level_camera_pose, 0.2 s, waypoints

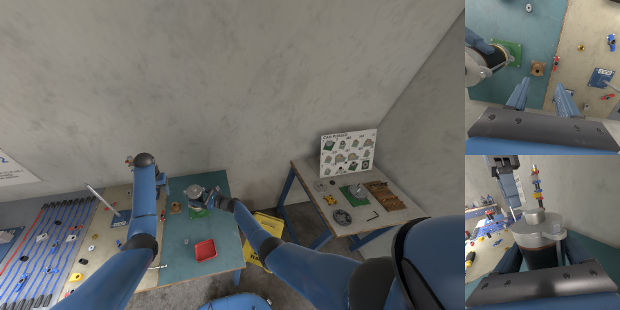R -197 772 476, -94 10 33, 33 0 95, 75. L -350 707 450, 0 100 0, -98 0 -19, 50. Base. Camera 939, 0 70 71, 100 0 0
R451693369406510533533500595075 L413677363500600500402500481050 B500500500

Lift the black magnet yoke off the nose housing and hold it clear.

R451675369406509533533499594065 L413677362500600500402500481050
